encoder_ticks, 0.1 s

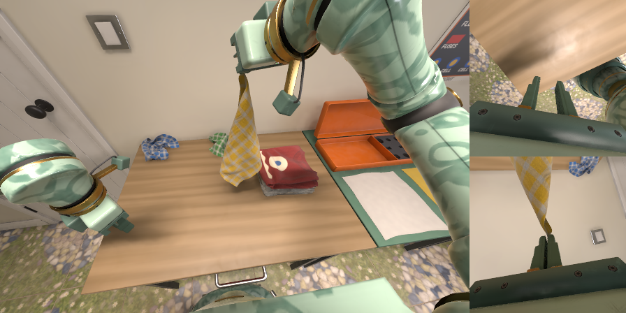R joints 94 29 -51 128 99 -130 -71, 492 -79 1236, 81 25 -53, -29 96 0, 2. L joints 120 61 -120 142 -118 90 9, 323 237 964, 1 -1 -100, -67 -74 0, 28. Torso joints 315. Base. Head -8 48. Camera 153 -10 1349, 66 -9 -74, -14 -99 0
3112,2377,1470,3505,3169,568,1239,2,3414,2748,685,3662,701,3067,2153,28,315,0,0,2048,1958,2593

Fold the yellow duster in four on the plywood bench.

3111,2378,1471,3505,3169,568,1237,0,3414,2746,685,3661,702,3067,2153,28,315,-6,38,2051,1957,2594
